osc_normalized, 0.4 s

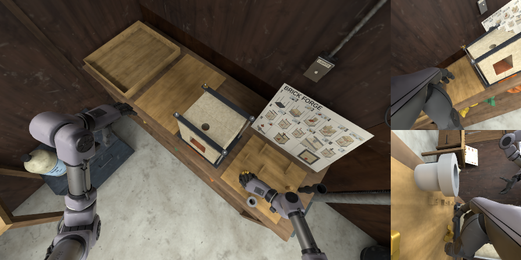R 319 -267 36, 77 5 -64, 5 99 13, 29, tips 15 16 124, 23 77 126, 5 43 74, -11 40 66, -27 37 60. L 451 271 361, 0 0 -100, -86 50 0, 96, tips 15 25 117, 27 -118 116, 5 -119 117, -17 -119 114, -42 -113 95. Base. Head 0 68. Camera 216 0 934, 37 0 -93, 0 -100 0

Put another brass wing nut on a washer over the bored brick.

[0.078, 0.007, -0.073, 0.000, 0.000, 0.000, 0.39, 0.000, 0.000, 0.000, 0.000, 0.000, 0.000, 0.000, 0.000, 0.000, 0.000, 0.000, 0.000, 0.000, 0.000, 0.000, 0.000, 0.000, 0.000, 0.000, 0.000, 0.000, -1.00, 0.000, 0.000, 0.000, 0.000, 0.000, 0.000, 0.000, 0.000, 0.000, 0.000, 0.000, 0.000, 0.000, 0.000, 0.000, 0.000, 0.000, 0.000, 0.000, 0.000]
